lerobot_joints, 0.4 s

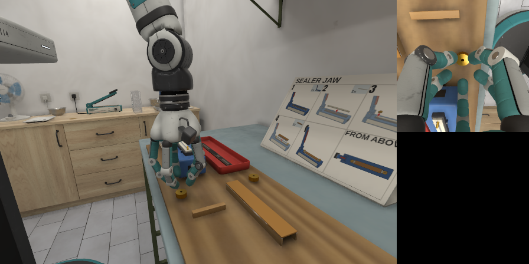R joints 27 60 99 0 21 -157, 518 -231 66, 0 0 -100, -65 76 0, 36, tips 0 -26 147, 24 -8 146, 15 21 146, -15 21 146, -25 -8 147. Torso joints 868. Camera 473 -615 266, 22 94 -25, 97 -24 -4
{"j1.pos": 26.7, "j2.pos": 59.7, "j3.pos": 98.6, "j4.pos": -0.2, "j5.pos": 21.5, "j6.pos": -157.0, "grip.pos": 23, "thumb_x.pos": 0.0, "thumb_y.pos": -26.1, "thumb_z.pos": 146.7, "index_x.pos": 24.5, "index_y.pos": -7.8, "index_z.pos": 146.5, "middle_x.pos": 15.1, "middle_y.pos": 21.1, "middle_z.pos": 146.4, "ring_x.pos": -15.2, "ring_y.pos": 21.0, "ring_z.pos": 146.3, "little_x.pos": -24.6, "little_y.pos": -7.7, "little_z.pos": 146.8, "t1.pos": 867.8}

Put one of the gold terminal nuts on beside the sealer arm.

{"j1.pos": 26.7, "j2.pos": 61.4, "j3.pos": 97.5, "j4.pos": -0.3, "j5.pos": 20.8, "j6.pos": -159.5, "grip.pos": 23, "thumb_x.pos": 0.0, "thumb_y.pos": -26.1, "thumb_z.pos": 146.7, "index_x.pos": 25.2, "index_y.pos": -8.1, "index_z.pos": 147.0, "middle_x.pos": 15.1, "middle_y.pos": 21.1, "middle_z.pos": 147.2, "ring_x.pos": -15.3, "ring_y.pos": 21.0, "ring_z.pos": 147.1, "little_x.pos": -25.0, "little_y.pos": -7.7, "little_z.pos": 146.9, "t1.pos": 867.8}
